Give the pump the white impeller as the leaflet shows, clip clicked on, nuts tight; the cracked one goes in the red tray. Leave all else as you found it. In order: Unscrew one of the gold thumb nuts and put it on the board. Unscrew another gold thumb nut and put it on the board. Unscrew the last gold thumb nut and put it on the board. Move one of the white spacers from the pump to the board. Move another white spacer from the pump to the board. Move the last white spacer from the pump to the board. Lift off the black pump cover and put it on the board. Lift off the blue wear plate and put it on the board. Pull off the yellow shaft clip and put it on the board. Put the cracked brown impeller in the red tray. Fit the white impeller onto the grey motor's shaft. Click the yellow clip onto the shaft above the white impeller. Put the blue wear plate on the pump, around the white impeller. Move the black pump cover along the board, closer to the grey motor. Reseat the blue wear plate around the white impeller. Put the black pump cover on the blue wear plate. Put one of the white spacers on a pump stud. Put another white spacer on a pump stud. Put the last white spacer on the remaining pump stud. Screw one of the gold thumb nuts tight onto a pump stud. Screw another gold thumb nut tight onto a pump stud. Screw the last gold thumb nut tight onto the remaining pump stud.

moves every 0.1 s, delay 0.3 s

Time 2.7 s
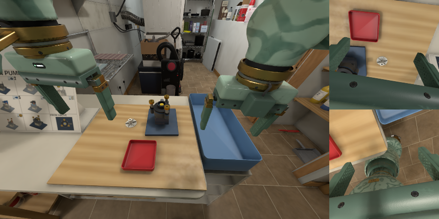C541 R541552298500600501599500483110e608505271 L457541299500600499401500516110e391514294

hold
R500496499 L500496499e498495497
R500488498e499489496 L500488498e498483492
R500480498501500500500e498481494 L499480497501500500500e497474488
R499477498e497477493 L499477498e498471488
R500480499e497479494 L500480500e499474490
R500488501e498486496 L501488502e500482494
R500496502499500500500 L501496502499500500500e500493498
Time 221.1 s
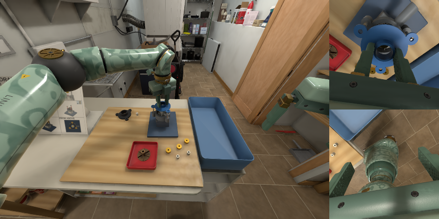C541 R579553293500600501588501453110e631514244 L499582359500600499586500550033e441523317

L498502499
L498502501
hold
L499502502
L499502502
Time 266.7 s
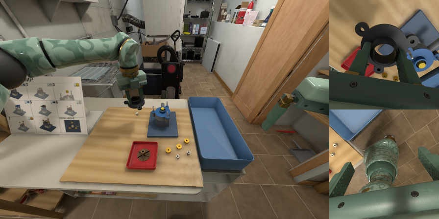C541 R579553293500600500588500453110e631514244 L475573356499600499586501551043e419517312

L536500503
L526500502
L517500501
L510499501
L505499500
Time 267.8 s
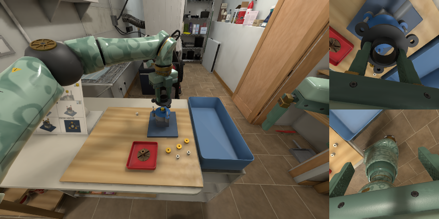C541 R579553293500600500588501453110e631514244 L500573358500600500586500551043e442519316

L498504500
L498504500
L498505501
L499505501
L499505500
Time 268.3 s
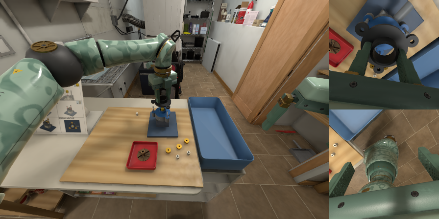C541 R579553293500600500588501453110e631514244 L500575359500600500586500551043e442519316

L500505499
L500505499
L500505499
L500505500
L499505500
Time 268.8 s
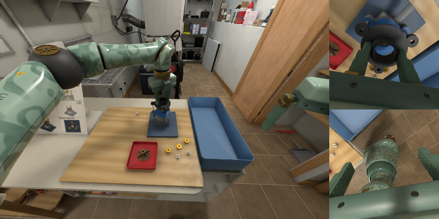C541 R579553293500600500588501453110e631514244 L499578359500600500586500551043e441521316

L499505499
L500505499
L500505499
L500505499
L500505499
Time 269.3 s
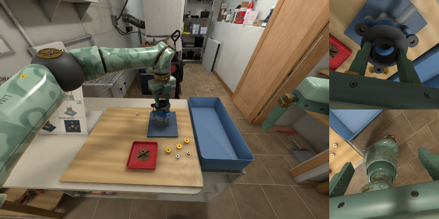C541 R579553293500600500588501453110e631514244 L499581359500600500586500551043e441523317

L500505499
L500505500
L500505500
L500505499
L500505499
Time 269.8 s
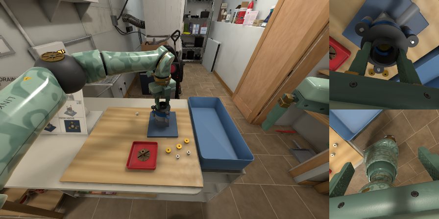C541 R579553293500600500588501453110e631514244 L499584359500600500586500551043e441525317

L499505499
L499505500
L500505500
L500505499
L500505499
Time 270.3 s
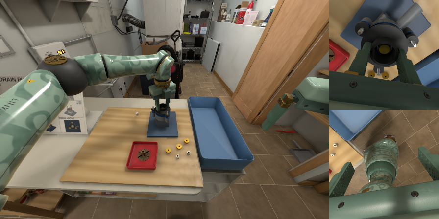C541 R579553293500600500588501453110e631514244 L499587359500600500586500551043e441526317

L500505500
L500503500
hold
hold
L500500500
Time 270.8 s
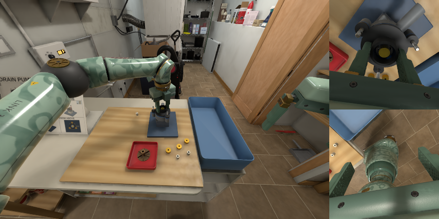C541 R579553293500600501588501453110e631514244 L499590359500600499586501551043e441528318

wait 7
L500499500500500500511
hold
hold
L500500499
L500498499
L499491499
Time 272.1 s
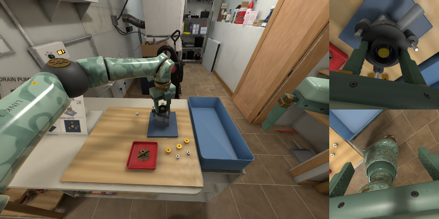C541 R579553293500600500588501453110e631514244 L499590359500600499586501551054e441528318

L498482500
L492472503
L483468508
L465478516
L448492524
L440501528
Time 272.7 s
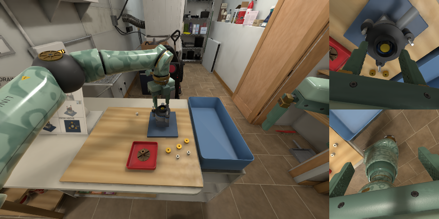C541 R579553293500600500588501453110e631514244 L496579361500600500586500551054e439522317

L440506528500500500469
L446519525
L455532521
L470544513
L484548506
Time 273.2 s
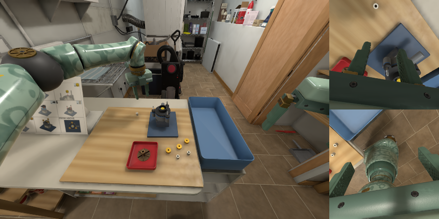C541 R579553293500600501588501453110e631514244 L467581375501600499586500551023e426524316

L495541502
L499530500
L501519499
L500512499
L500505500
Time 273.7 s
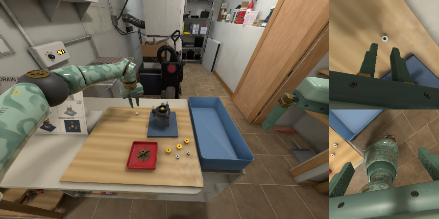C541 R579552293500600500588501452110e631514244 L459601379500600499586500551023e424535316

hold
hold
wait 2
L500508499
L500517499
L501522499
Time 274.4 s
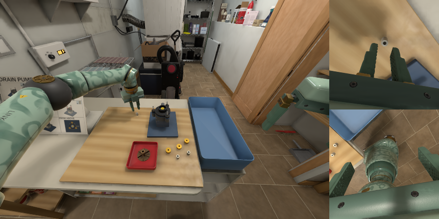C541 R579553293500600500588501453110e631514244 L459606379500600500586500551023e424538317

L501521499
L500516499
L500510500
L500504500
hold
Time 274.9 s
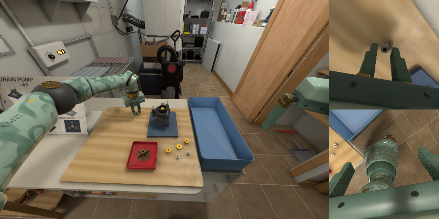C541 R579553293500600500588501453110e631514244 L459615378500600499586500551023e426544317

hold
L500499500500500500486
hold
hold
hold
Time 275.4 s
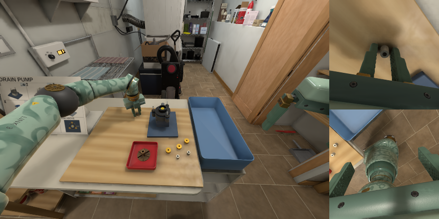C541 R579553293500600500588501453110e631514244 L459617378500600500586500551023e426544317

hold
L500500499
L500501499
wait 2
L499491500
L499480500
L500464500
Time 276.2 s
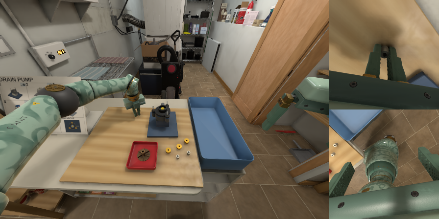C541 R579553293500600500588501453110e631514244 L459617378500600500586500551012e426545317

L500452499
L503442498
L507440495
L519445488
L532455479
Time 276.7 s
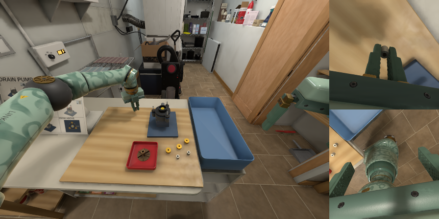C541 R579553293500600500588501453110e631514244 L459601378500600500586500551012e424533316

L544471472
L552486467500500500500
L555496465
L554499465
L549500468
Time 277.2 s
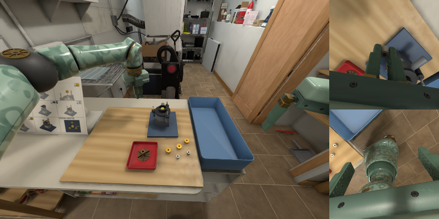C541 R579553293500600500588501453110e631514244 L474578369500600500586500551012e427521315

L542500472
L533500478
L524500484
L516500490
L510499494
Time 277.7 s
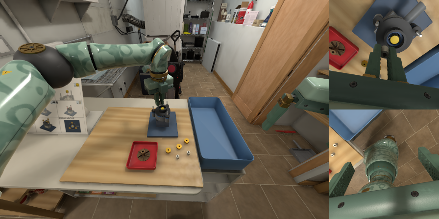C541 R579553293500600500588501453110e631514244 L498577354499600500586501551012e437520316

L504499497500500499500
hold
hold
hold
L500500499
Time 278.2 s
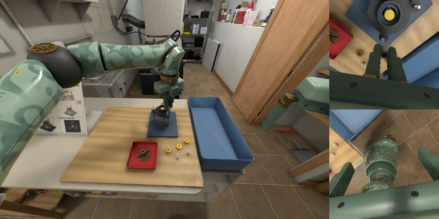C541 R579553293500600500588501453110e631514244 L506577349500600500586500551012e441520316

L499502499
L499504500
L499505500
L499505500
L498505500
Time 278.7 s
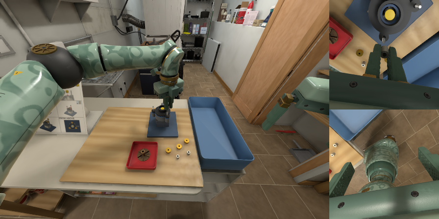C541 R579553293500600500588501453110e631514244 L505578349500600500586500551012e441521316

L498505500
L499505500
L500506500
L500506499
L500505499
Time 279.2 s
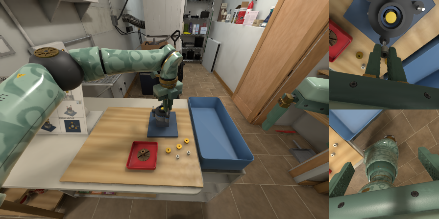C541 R579553293500600500588501453110e631514244 L505581349500600500586500551012e441523317

L500505500
L500505500
L500505500
L499505499
L499505499
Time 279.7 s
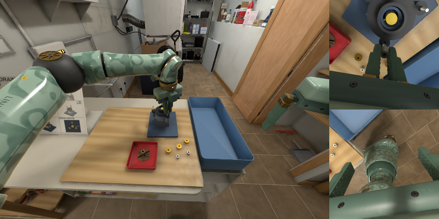C541 R579553293500600500588501453110e631514244 L505585349500600500586500551012e441525317

L500505499
L500505499
L500505500
L500505500
L500506499
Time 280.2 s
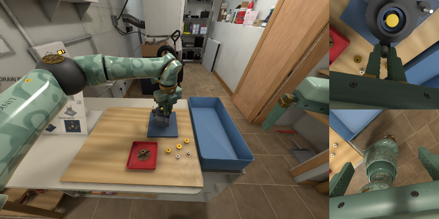C541 R579553293500600500588501453110e631514244 L505588349500600500586500551012e440526317

L500505499
hold
hold
L499501500500500500511
hold
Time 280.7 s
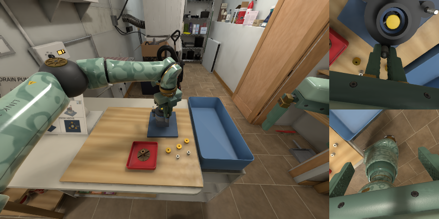C541 R579553293500600501588501453110e631514244 L505590349500600500586500551012e440528318

L500500500
hold
L500496499
L500488499
L500479498
L502469493
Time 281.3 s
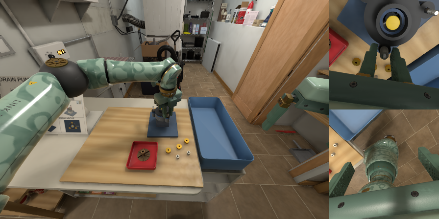C541 R579553293500600500588501453110e631514244 L505590349500600500586500551023e440528318

L505468482
L510480463
L515494446
L517502439
L517511440
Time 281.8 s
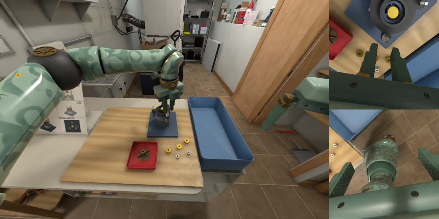C541 R579553293500600500588501453110e631514244 L506579345500600500586500551023e440521316

L514526447
L511539459
L507545475498501499500
L503544488
L500536495
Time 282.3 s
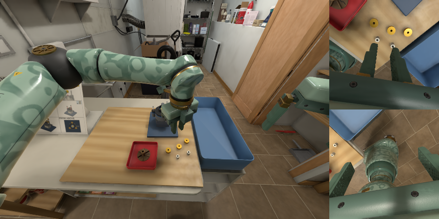C541 R579553293500600500588501453110e631514244 L514585315499600501586500551023e443525317

L500526498
L500516499
L500509500
hold
L500501499
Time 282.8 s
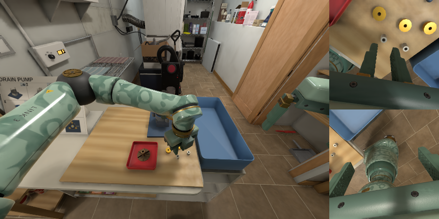C541 R579552293500600500588501453110e631514244 L515604310500600499586500551023e445536318

hold
hold
L499508500
L499517499
L499521499
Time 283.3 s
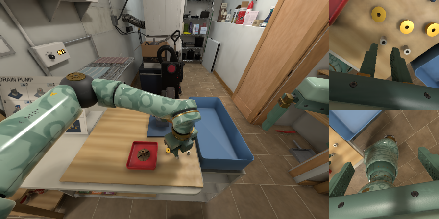C541 R579553293500600500588501453110e631514244 L516605310500600500586500551023e445537318

L500521499
L500517499
L500510500
L500504500
hold
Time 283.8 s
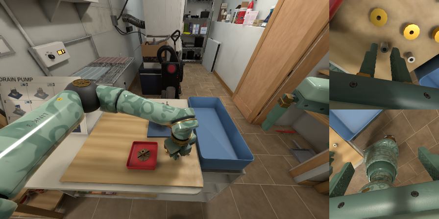C541 R579553293500600500588501453110e631514244 L515615310500600499586500551023e446543318

hold
L500499499500500500486
hold
hold
hold
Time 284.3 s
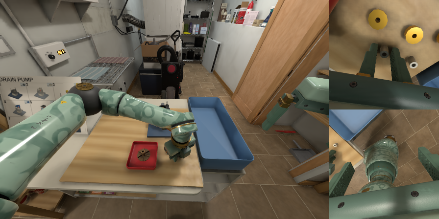C541 R579553293500600501588501453110e631514244 L515617310500600499586500551023e446544318

L499500500
L499501500
hold
L500501500
hold
hold
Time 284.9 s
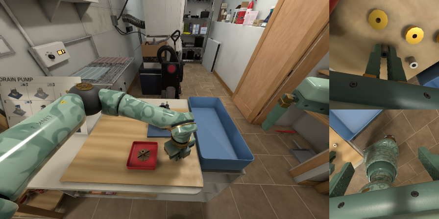C541 R579553293500600501588501453110e631514244 L515617310500600499586500551012e446544318

L500491500
L500479500
L500462500
L500450500
L500441504
L498439510
L495446526500500501500
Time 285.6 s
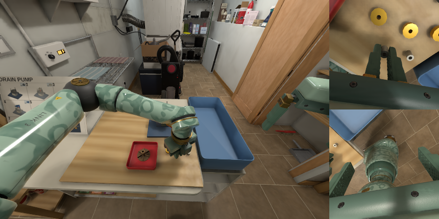C541 R579553293500600500588501453110e631514244 L515608310500600500586500551012e445539318

L492458542
L490474556
L488489562
L488497565
L488500564
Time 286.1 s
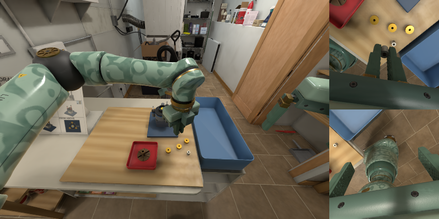C541 R579553293500600501588501453110e631514244 L513579323500600499586500550012e442520316

L488500560502499501500
L490500553
L492500541
L494501530
L496501520
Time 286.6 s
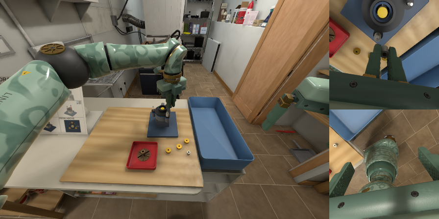C541 R579553293500600501588501453110e631514244 L508577353500600498586501551012e447521316

L498501512
L499500505
hold
L500500500
hold
